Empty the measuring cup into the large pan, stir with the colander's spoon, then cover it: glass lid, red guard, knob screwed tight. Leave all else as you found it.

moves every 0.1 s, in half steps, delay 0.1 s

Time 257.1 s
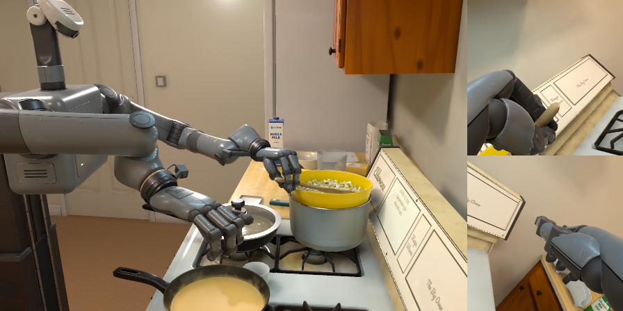C516 R492584399531591472568458440000t566595579i527581604m506585610r484579605e379527396 L533593498531578446443561554000t516458622i524449625m506451621r487459557e448582606

hold
Lr500499499
hold
L500496500
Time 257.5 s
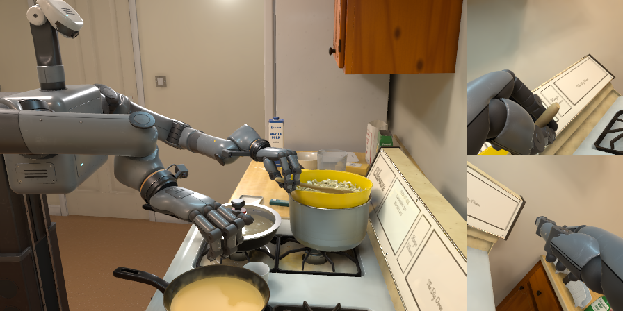C516 R492584399531591472568458440000t566595579i527581604m506585610r484579605e379527396 L533593498531578446443561554000t516458622i524449625m506451621r486458556e448582606

L497492500
L497488497
L500482494500496500500
L505478488500490500500
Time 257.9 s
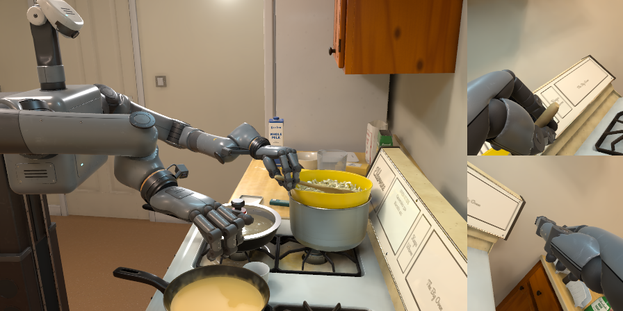C516 R492584399531591472568458440000t566595579i527581604m506585610r484579605e379527396 L532592497532578446442561554000t516458622i524449625m506451621r486458556e448581606

L514482480502484499500
L526486475500476497500
L536494469500466497500
L541500465502462499500
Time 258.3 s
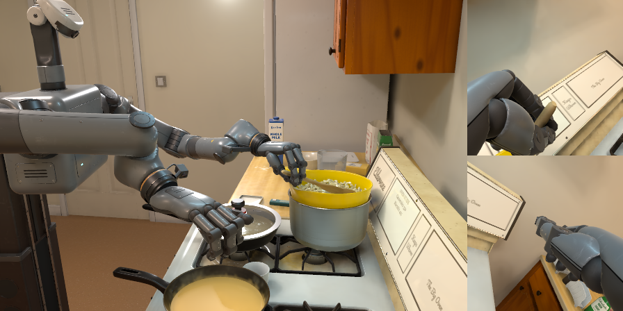C516 R492584399531591472568458440000t566595579i527581604m506585610r484579605e379527396 L537588493540578451435562545000t516458622i524449625m506451621r486458556e449587598

L544500462503462497500
L542500463503462497500e504504407
L536502469503466497500e511486427
L529500475502474499500i499514494e515478450
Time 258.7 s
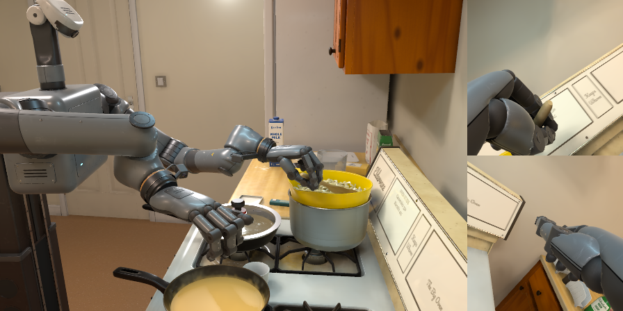C516 R492584399532591472568458440000t566595579i527581604m506585610r484579605e379527396 L547588485553578466426562526000t516457622i524450625m506451621r486458556e449592576

L520500483500482497500t504480491i499512494m500506497e512482468
L511498491500490497500e508488482
hold
hold
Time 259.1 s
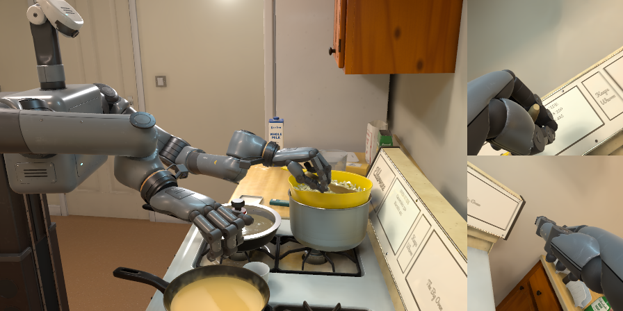C516 R492584399531591472568458440000t566595579i527581604m506585610r484579605e379527396 L551588482557577473424562518000t516457622i524449624m506451622r486458556e451589569

hold
hold
Lt502487495i499509497m500503499r500499498
Lt501495498i500504499m500499501
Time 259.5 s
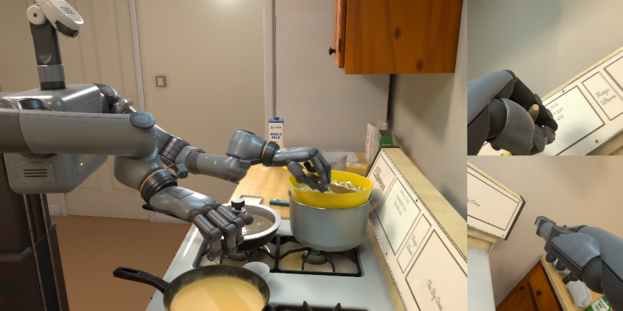C516 R492584399532591472568458440000t566595579i527581604m506585610r484579605e379527396 L551588482557577473424562518000t516457622i524449624m506451622r486458556e451589569

Lt500503500i500501500m500496502
Li500500499r500500502
Lr500501504
Lr500502505
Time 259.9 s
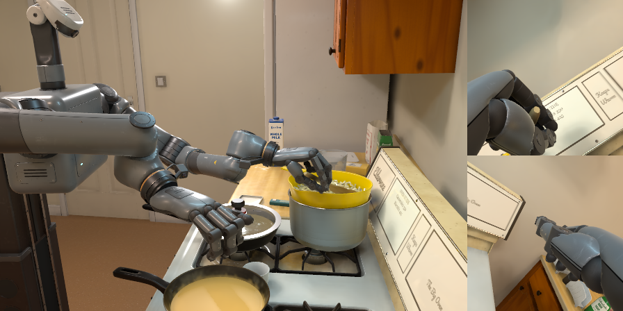C516 R492584399532591472568458440000t566595579i527581604m506585610r484579605e379527396 L551588482557577473424562518000t516461622i524449624m506448624r486457555e451589569

Lt501495498i500503499m500502499r500502504
Lt502486495i499508498m500506497r500501502
Lt503478490i499512495m500510494r500499500
Lt500503502i500499501m500500502r500501507
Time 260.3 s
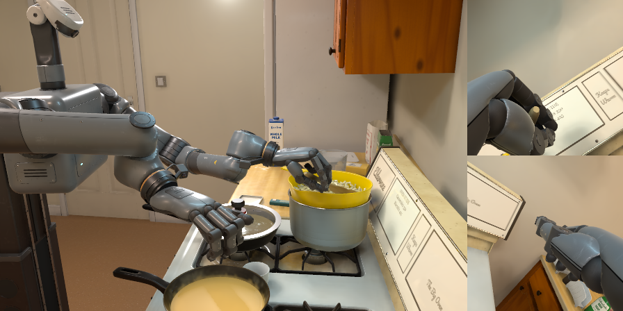C516 R492584399531591472568458440000t566595579i527581604m506585610r484579605e379527396 L551588482557577473424562518000t516458621i524449625m506449623r487459560e451589569

Li500498501
Lt500503502m500499502
Lt500500501
Lt501499499i500502499m500502499
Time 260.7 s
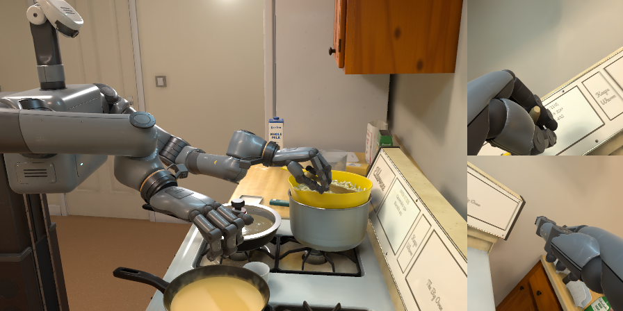C516 R492584399531591472568458440000t566595579i527581604m506585610r484579605e379527396 L551588482557577473424562518000t516461623i524447626m506449625r487460567e451589569

Lt502488495i499508496m500507496r500500498
Lt503480491i499512495m500511494r500500497
Li499511495r500500497
Lt502489496i500506498m500504498r500500497
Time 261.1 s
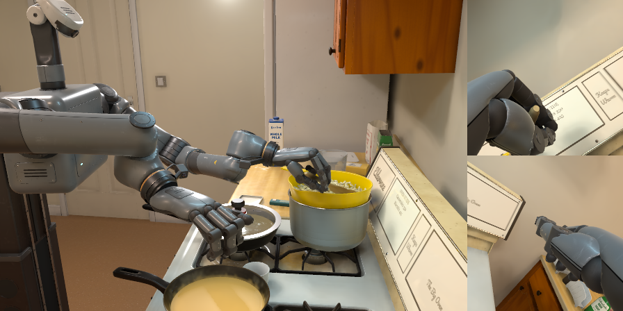C516 R492584399531591472568458440000t566595579i527581604m506585610r484579605e379527396 L551588482557577473424562518000t516458622i524449624m506452623r487460565e451589569

Lt501498499i500502499m500500499r500500497
Lt500502500i500499500m500498500r500500497
Lm500499500r500500497
Lr500499498
